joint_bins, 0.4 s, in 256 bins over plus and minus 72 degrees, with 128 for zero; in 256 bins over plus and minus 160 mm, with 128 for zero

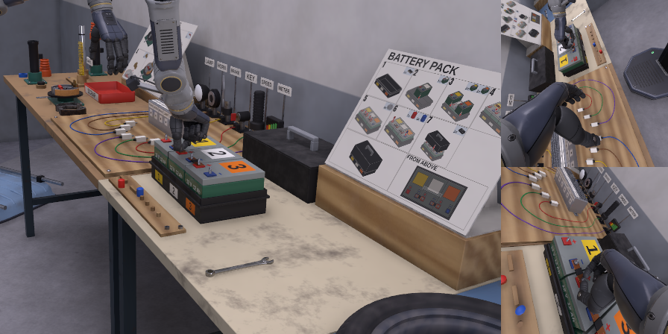R joints 29 94 -146 92 -8 -11 117, 485 -125 104, 0 1 -100, 76 65 1, 0, tips 17 35 106, 19 56 108, 7 45 63, -10 43 56, -22 42 51. L joints 68 67 -79 99 85 -89 -47, 420 270 251, -7 25 -97, -25 93 26, 85, tips 15 3 124, 21 -97 125, 4 -97 125, -12 -98 122, -27 -94 107. Torso joints 684. Base. Camera -90 -1344 534, 50 80 -32, 86 -51 6

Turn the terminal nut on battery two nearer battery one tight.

129 114 144 137 175 75 114 0 128 128 128 128 128 128 128 128 128 128 128 128 128 128 128 129 128 126 128 128 130 127 226 128 128 128 128 128 128 128 128 128 128 128 128 128 128 128 132 128 128 128
